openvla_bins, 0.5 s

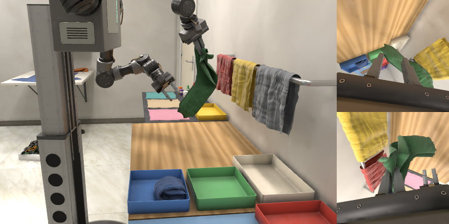R 143 -260 1197, 41 69 59, -77 61 -18, 6. L 28 -82 1396, 57 72 -40, 77 -63 -3, 41. Base. Camera 537, 1 -96 -28

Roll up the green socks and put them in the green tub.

129 127 129 129 123 112 10 128 128 128 128 128 128 95 128 128 128
